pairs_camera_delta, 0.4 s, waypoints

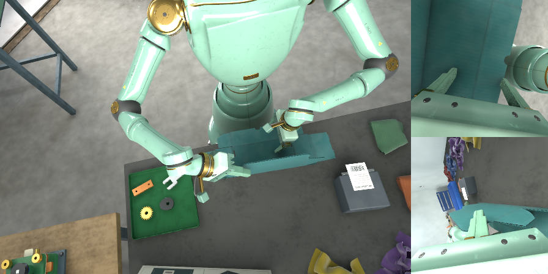R 118 105 764, 89 20 40, -45 42 79, 0. L 261 0 977, -13 39 91, -12 -92 37, 99. Base. Camera 941, -14 -40 -91

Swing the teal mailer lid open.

R: position x=+8 y=+44 z=-5 rotation rx=-4.7 ry=-0.1 rz=+1.0 | L: position x=+3 y=+5 z=+11 rotation rx=+2.6 ry=-0.1 rz=-0.2 grip=+1 | base forward=+0 left=+0 turn_left=+0.0
